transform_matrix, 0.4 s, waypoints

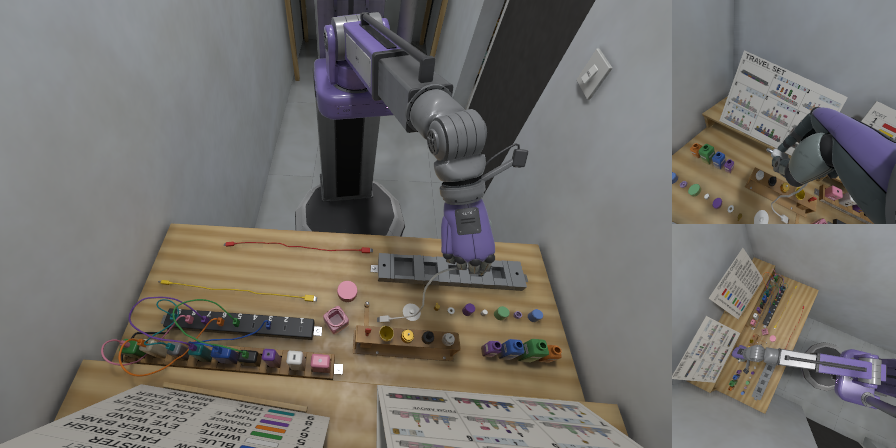R 793 123 370, 6 32 -95, 98 -18 0, 0, tips 16 40 122, 17 61 122, 7 33 70, -8 29 64, -17 31 56. Base. Camera 1028 -141 891, -55 4 -83, 9 100 -2
matrix: 0.167 0.984 0.059 0.793 0.932 -0.177 0.317 0.123 0.322 0.002 -0.947 0.370; gripper: 0.000; thumb: 0.016 0.040 0.122; index: 0.017 0.061 0.122; middle: 0.007 0.033 0.070; ring: -0.008 0.029 0.064; little: -0.017 0.031 0.056
base: 0.000 0.000 0.000

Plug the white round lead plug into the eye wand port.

matrix: 0.168 0.984 0.056 0.783 0.932 -0.177 0.315 0.060 0.320 -0.001 -0.948 0.398; thumb: 0.018 0.057 0.114; index: 0.019 0.043 0.116; middle: 0.007 0.033 0.069; ring: -0.009 0.029 0.063; little: -0.016 0.031 0.058
